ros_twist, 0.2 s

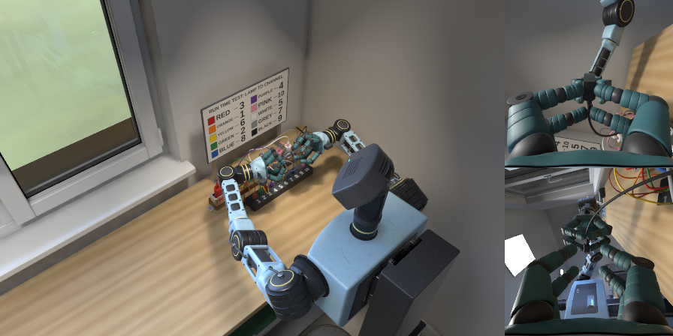R 506 -243 238, 2 100 2, -16 3 -99, 31, tips 19 -23 131, 19 24 131, -19 23 131, -19 -23 131. L 500 -169 247, -39 -92 6, -18 2 -98, 10, tips 19 13 108, 19 -13 108, -19 -8 109, -19 8 108. Base. Camera -265 617 1294, 55 -45 -70, -65 -76 -2

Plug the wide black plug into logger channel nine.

right_twist: {linear: {x: 0.034, y: 0.099, z: 0.004}, angular: {x: 0.00, y: 0.00, z: 0.00}}
right_gripper: {position: 0.031}
right_thumb: {thumb_x: 0.000, thumb_y: 0.000, thumb_z: 0.000}
right_index: {index_x: 0.000, index_y: 0.000, index_z: 0.000}
right_middle: {middle_x: 0.000, middle_y: 0.000, middle_z: 0.000}
right_ring: {ring_x: 0.000, ring_y: 0.000, ring_z: 0.000}
left_twist: {linear: {x: 0.000, y: 0.000, z: 0.000}, angular: {x: 0.00, y: 0.00, z: 0.00}}
left_gripper: {position: 0.000}
left_thumb: {thumb_x: 0.000, thumb_y: 0.000, thumb_z: 0.000}
left_index: {index_x: 0.000, index_y: 0.000, index_z: 0.000}
left_middle: {middle_x: 0.000, middle_y: 0.000, middle_z: 0.000}
left_ring: {ring_x: 0.000, ring_y: 0.000, ring_z: 0.000}
cmd_vel: {linear: {x: 0.000, y: 0.000}, angular: {z: 0.00}}
